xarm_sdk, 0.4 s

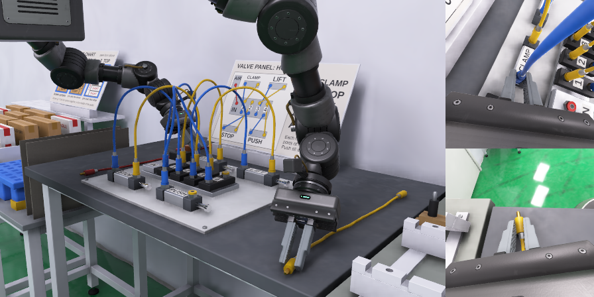R 250 -584 8, -71 -23 -67, -30 95 -1, 15. L 555 -21 58, 13 -67 -73, -98 -20 0, 15. Camera -284 -935 345, 70 67 -23, 69 -72 1
right.set_servo_cartesian([250.2, -584.1, 8.2, -179.2, -48.2, -163.3])
right.set_gripper_position(112)
left.set_servo_cartesian([554.9, -21.1, 57.6, 179.8, -42.8, -78.4])
left.set_gripper_position(112)

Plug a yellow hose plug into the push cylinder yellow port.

right.set_servo_cartesian([251.8, -584.6, 8.1, -179.3, -48.3, -163.3])
right.set_gripper_position(0)
left.set_servo_cartesian([555.1, -21.6, 59.5, 179.6, -42.2, -78.2])
left.set_gripper_position(0)
